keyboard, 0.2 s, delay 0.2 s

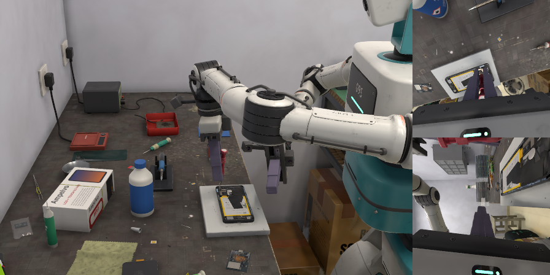R 160 560 978, -20 5 -98, 17 99 2, 0. L 36 574 1068, 12 99 -2, 11 0 99, 11. Base. Camera 646, 0 41 91, 100 -1 0

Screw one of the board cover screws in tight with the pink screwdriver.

L> d2 e23 x11
